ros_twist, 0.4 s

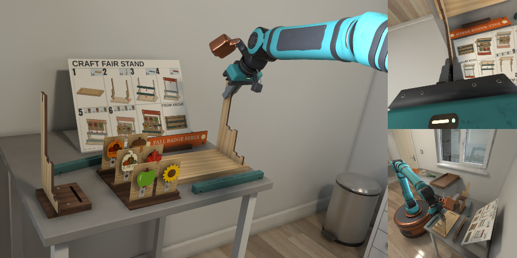R 840 136 217, 53 20 -82, -36 93 0, 6. Camera -310 552 518, 91 -25 -33, -22 -97 13

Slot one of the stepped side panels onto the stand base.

twist: {linear: {x: 0.000, y: -0.002, z: -0.003}, angular: {x: 0.00, y: 0.01, z: 0.00}}
gripper: {position: 0.030}
